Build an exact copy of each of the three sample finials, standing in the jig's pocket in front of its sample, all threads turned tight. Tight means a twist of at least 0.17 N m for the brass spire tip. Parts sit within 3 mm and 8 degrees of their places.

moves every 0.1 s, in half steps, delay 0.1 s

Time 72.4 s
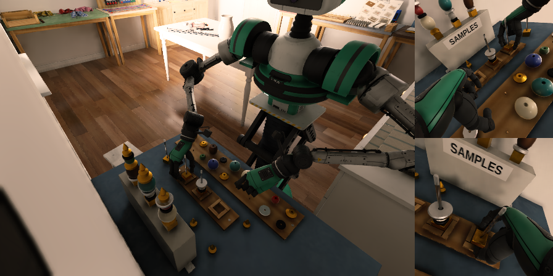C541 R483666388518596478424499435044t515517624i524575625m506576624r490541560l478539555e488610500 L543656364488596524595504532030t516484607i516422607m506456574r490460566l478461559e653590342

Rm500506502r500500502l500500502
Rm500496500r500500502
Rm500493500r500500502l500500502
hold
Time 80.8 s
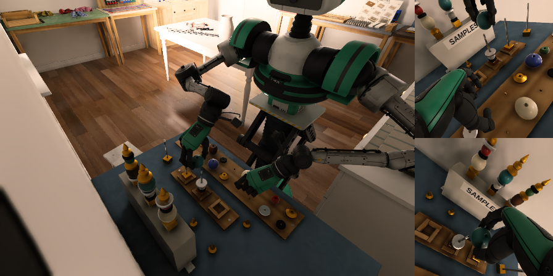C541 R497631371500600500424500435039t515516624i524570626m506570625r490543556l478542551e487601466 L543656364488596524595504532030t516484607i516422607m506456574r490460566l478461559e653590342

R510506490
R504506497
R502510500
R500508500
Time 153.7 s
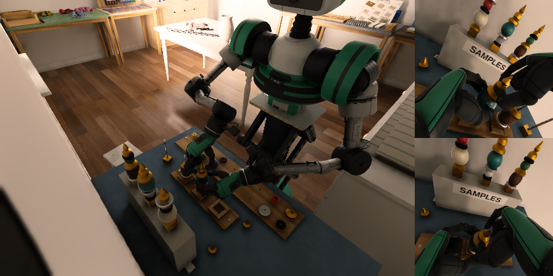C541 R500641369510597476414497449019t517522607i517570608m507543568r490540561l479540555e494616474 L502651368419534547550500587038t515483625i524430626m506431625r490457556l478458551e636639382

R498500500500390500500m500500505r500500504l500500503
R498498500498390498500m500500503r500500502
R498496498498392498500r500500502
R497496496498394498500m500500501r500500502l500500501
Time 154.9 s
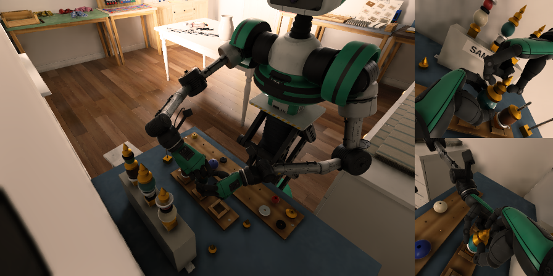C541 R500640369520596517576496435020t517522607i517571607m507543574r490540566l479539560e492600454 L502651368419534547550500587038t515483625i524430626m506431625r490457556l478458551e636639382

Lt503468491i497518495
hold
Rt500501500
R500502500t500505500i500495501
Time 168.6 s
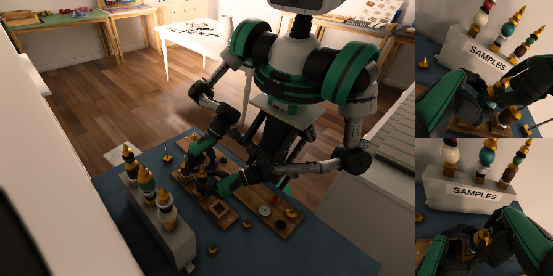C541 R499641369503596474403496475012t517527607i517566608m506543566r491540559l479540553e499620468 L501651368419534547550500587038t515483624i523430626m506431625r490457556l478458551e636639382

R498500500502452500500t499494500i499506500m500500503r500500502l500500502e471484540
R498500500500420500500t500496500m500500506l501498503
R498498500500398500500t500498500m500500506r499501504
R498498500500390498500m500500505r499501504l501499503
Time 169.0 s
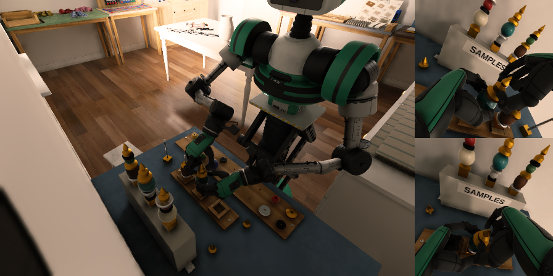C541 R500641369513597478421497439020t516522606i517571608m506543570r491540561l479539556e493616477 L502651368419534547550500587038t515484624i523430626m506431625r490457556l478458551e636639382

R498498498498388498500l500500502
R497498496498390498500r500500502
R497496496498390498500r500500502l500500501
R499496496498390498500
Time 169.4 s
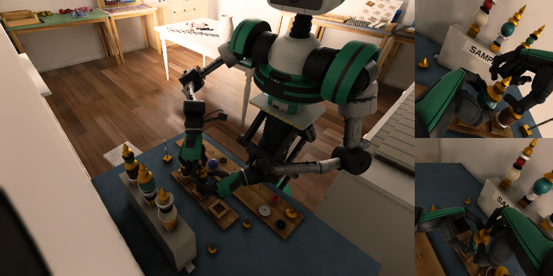C541 R500641369524597494485498401020t517522607i517572608m506543574r490540565l479538558e487609479 L501651368419535547550500587038t515484624i523430626m506431625r490457556l478458551e636639382

R499496496497388496500l500501501
R503498495497388496500
R505496495498404498500
R506496497500430500500
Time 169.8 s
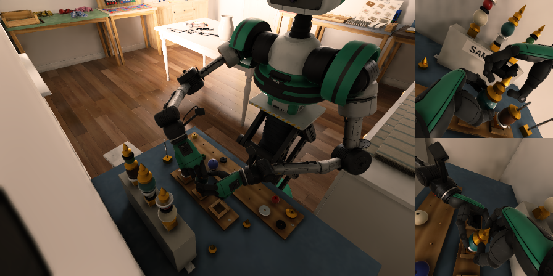C541 R500641369523597512557496418020t517522607i517572608m506543574r490540566l479539559e490603460 L501651368419535547550500587038t515484624i523430626m506431625r490457556l478458551e636639382

R502498500500460500500m500500501
R500498502500482500500
hold
hold
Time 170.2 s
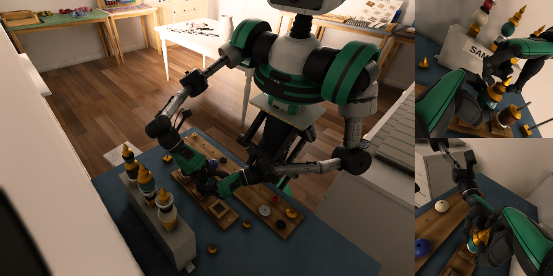C541 R500641369520597517576496435020t517522607i517572608m506543574r490540566l479539559e493600454 L502651368419534547550500587038t515484624i523430626m506431625r490457556l478458551e636639382

R500500500
Rt500503500i500497500
R500502500t501505500i501495500
R500504500i501495500
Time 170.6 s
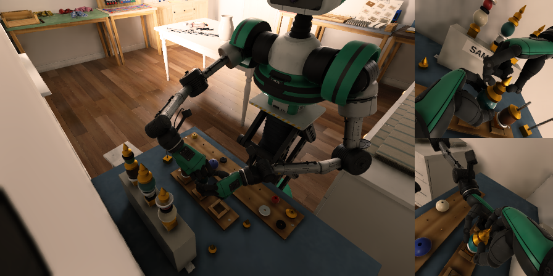C541 R500641369519597517576496435017t517524607i517569608m506543575r490540566l479539559e493600454 L502651368419534547550500587038t515484624i523430626m506431625r490457556l478458551e636639382

Ri501495500
Rt500502500i500495500
R500500500500502500500i500495500
R500500500500504500500t500498500i500499500
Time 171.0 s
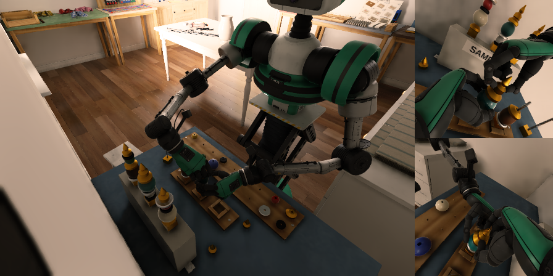C541 R500641369519597517576496435011t517527607i517564608m506543575r490540566l479539559e493600454 L502651368419534547550500587038t515484624i523430626m506431625r490457556l478458551e636639382

R500500502500516500500t500503498i501496497m500500498r500500499l500500499
R498500502500534500500t501508496i502492495m500500497r500500497l501500497
R499500504500564500500t501512495i502489494m500500497
R499500504500590500500t501510496m500500497r500500497e471528601
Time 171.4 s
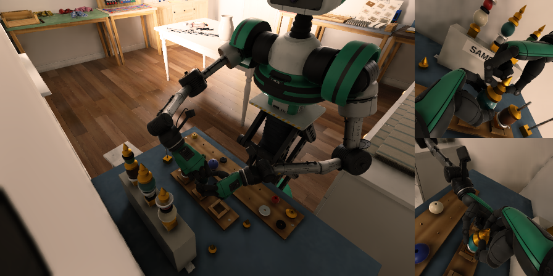C541 R500642369523597513559497419010t518528606i518564607m506543572r490540564l479539557e490604462 L501652368419534547550500587038t515484624i523430626m506431625r490457556l478458551e636639382

R499498506500604500500t501512496i502487495m500500497r500500497l501501498
R501500506500606500500m500500497l501501498
R503500504500606500500i502487494m500500497r500500497l500500498
R505502503500604500500t501512494m500500497r500500497l500500498
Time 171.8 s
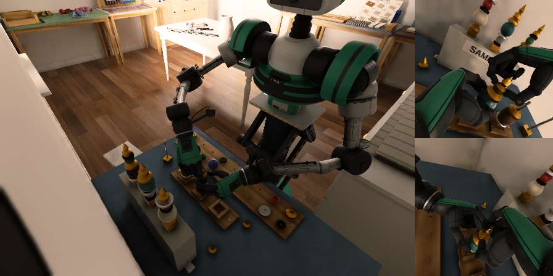C541 R500641369525597495490497401010t517528607i518563608m507543568r490540561l479540555e486607480 L501651368419534547550500587038t515484624i523430626m506431625r490457556l478458551e636639382

R503502504500606500500
R503502504500608500500m500500497r500501497l500501498
R502502502500610500500
R502502500502610502500t501510496i502489495
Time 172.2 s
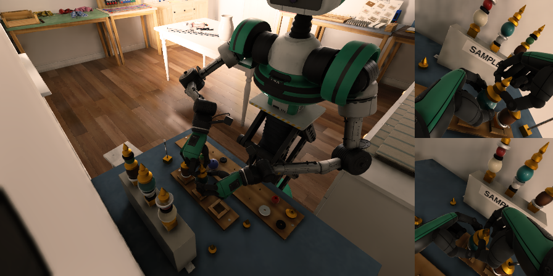C541 R500641370515596478426497433010t517529607i518563608m507543565r490541558l479541552e491614479 L501651368419535547550500587038t515484624i523430626m506431625r490457556l478458551e636639382

R502500500502590502500t500504498i501495498m500500501r500500501
R504500499502562502500t500499500i500501500r500499501l500499501
R500500500502534502500
R500498500t500497500i500502500
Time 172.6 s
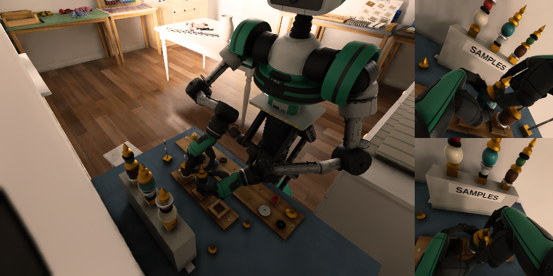C541 R500641369504596473403497474011t517528607i518565608m507543566r490540558l478540553e498618468 L502651368419534547550500587038t515484624i523430626m506431625r490457556l478458551e636639382

R498498500502490502500t500497500i500502499
R500498500502470500500t499495500i499505500m500500501r500500501
R498500500500442500500t500496500i499506500m500500504r500500503l501499502
R500500500500412500500m500500506r500500504l501498503e460472567
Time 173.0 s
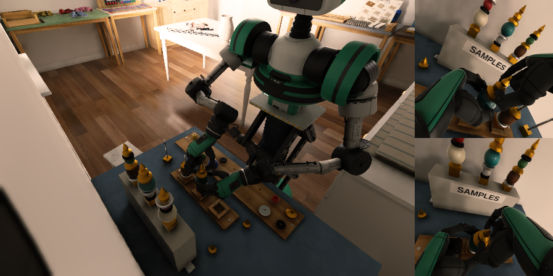C541 R500641369508597476410497457018t517523607i517569608m507543567r490540559l478539553e495617472 L502651368419534547550500587038t515484624i523430626m506431625r490457556l478458551e636639382

R498500502500394500500m500500506r500499503l500500505
R498498500500390498500m500500504r500500502
R498498498498392498500m500500503r500500502l500501503
R497496496498394498500r500500502
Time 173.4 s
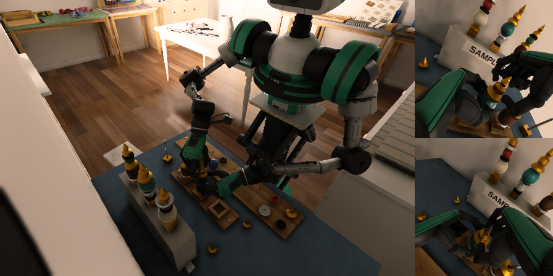C541 R500642370522597489463498407020t517522607i517572608m507543573r490540563l478539558e488609481 L501651368419535547550500587038t515483624i523430626m506431625r490457556l478458551e636639382

R497496496498394498500r500500502l501500501
R499496496498394498500r500500502
R501498494497392496500l500500501
R503498493500392498500t499501499i500499499r500501501
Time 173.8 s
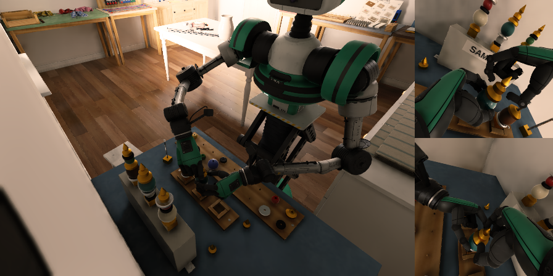C541 R500641370524597506534497406020t517522607i517572608m507543574r490540565l479539559e487605471 L501651368419535547550500587038t515483624i523430626m506431625r490457556l478458551e636639382

R503498495500408498500t500505499i501494499
R504498499498432498500
R502500502500462500500t501504500
Ri500496500
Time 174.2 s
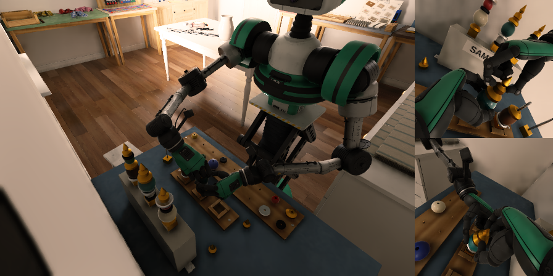C541 R500641369520597517575496434013t517526606i518566607m507543574r490540566l478539560e492600455 L502652368419534547550500587038t515484624i523430626m506431625r490457556l478458551e636639382

Rt500501500i500496500
Ri500496500
R500500500500510500500t500501499i500498499
R498500500500524500500t500506498i501494497m500500497r500500497l501500497
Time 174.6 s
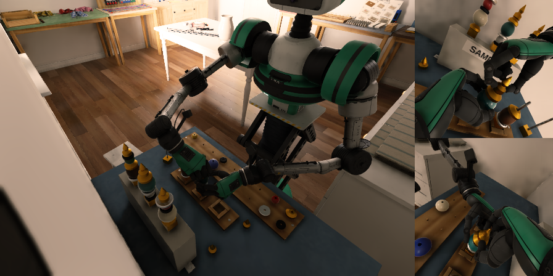C541 R500641369520597517574497433012t517527606i518564608m507543574r490540566l478539560e492600455 L501651368419534547550500587038t515484624i523430626m506431625r490457556l478458551e636639382

R498502502500552500500t501511496i502490495
R497500505500582500500i502490495m500500497
R499500506500602500500t501512496i502488495m500500497r500500497l501500497e471526612
R499500506500606500500m500500497
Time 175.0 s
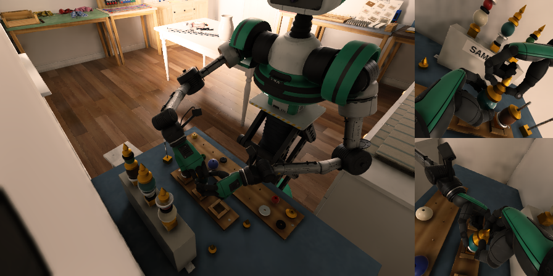C541 R500641369525597506533498406010t517528606i518564607m507543571r490540563l479539557e487605471 L501651368419534547550500587038t515483624i523430626m506431625r490457556l478458551e636639382

R503502506498606500500t501512495m500500497r500500497e496526576
R503502504498604500500m500500497r500500497l500500498e514538550
R505502503500606500500
R502502502500608500500m500500497r499501497l500500498
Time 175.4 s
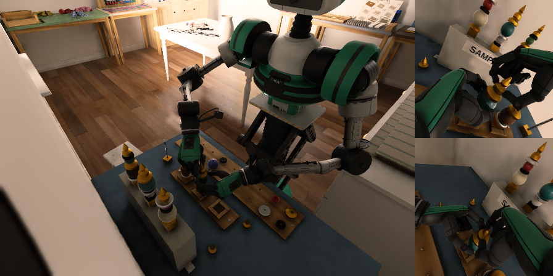C541 R500641369523597488462497407009t517529607i518564608m507543567r491540559l479539554e488611482 L502651368419534547550500587038t515484624i523430626m506431625r490457556l478458551e636639382

R502502502500610500500
R504502501500610500500
R504502499502598502500t501507497i501493497
R504502499502574502500t500501500i500499500m500500501r500500501l500500501
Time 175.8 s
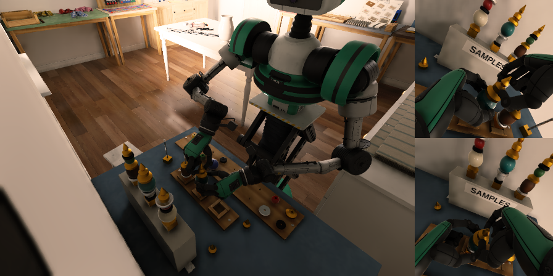C541 R500641369509596474410497456009t517529607i518564608m507543565r490541557l479539552e496618473 L501651368419535547550500587038t515483624i523430626m506431625r490457556l478458551e636639382

R502500500502544502500t500499500i500501500
R500500500502520502500t500498500i500502500
R498498500502500502500t500497500i500502500e495492495
R498498500502480500500t500497500i500502500
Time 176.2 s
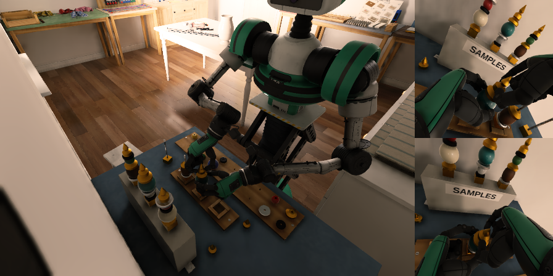C541 R499641369503596474403496474013t517527607i517566608m507543566r490541558l478539553e499619468 L501651368419534547550500587038t515483624i523430626m506431625r490457556l478458551e636639382

R498498500502454500500t500493501i499506499m500500503r500500502l501500502
R498500500500422500500t500496500m500500506l501500504
R498500500500400500500i499504500m500500506
R498498500498392500500m500500505r500500502l500500504e456460557
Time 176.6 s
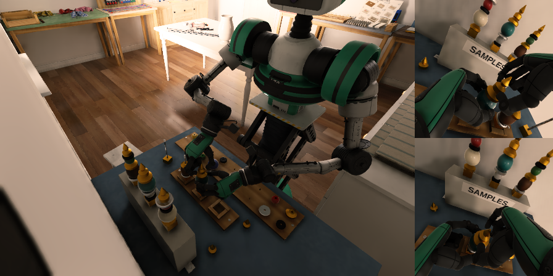C541 R500642369515597480426497433021t517522607i517571607m507543571r490541561l479539557e493616477 L502651368419534547550500587038t515483624i523430626m506431625r490457556l478458551e636639382

R498496498498390498500r500500502l500500502 Lt502469492i498519494m500513496
R498496498498392498500l500500502
R497496496498394498500r500500502
R499498496498392498500m500500501r500500502
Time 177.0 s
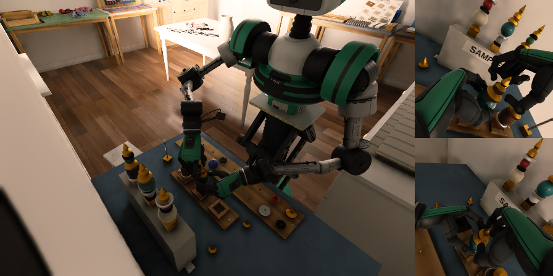C541 R500641370524597496491498400021t517522607i517572608m507543573r490541563l479539559e487608480 L501651368419535547550500587038t514483624i524430626m506430625r490457556l478458551e636639382

R501496494498390498500r500500502
R503496493498388498500r500500502
R503496495500398498500r500500502
R504496497500424498500 Lt504469492
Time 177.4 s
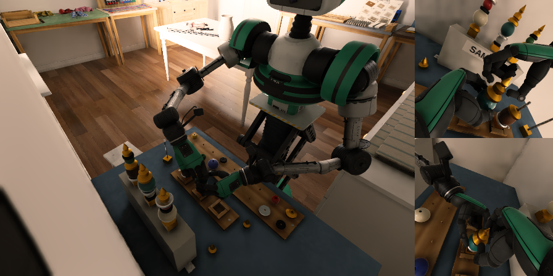C541 R500641369522597513561497421021t517522607i517572608m507543574r490540565l479539559e490603461 L501651368419535547550500587038t514483624i524430626m506430625r490457556l478458551e636639382

R504498499500454498500
R502500502500480500500
hold
hold
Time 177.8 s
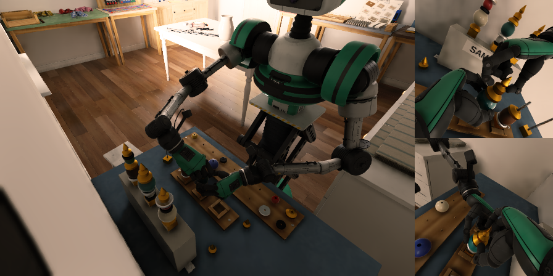C541 R500641369520597517576496435021t517522607i517572608m507543574r490541566l479539559e492600454 L501651368419535547550500587038t514483624i524430626m506430625r490457556l478458551e636639382

hold
R500502500t500502500i500498500
R500504500t501505500i501495500
Ri501495500
Ri501495500
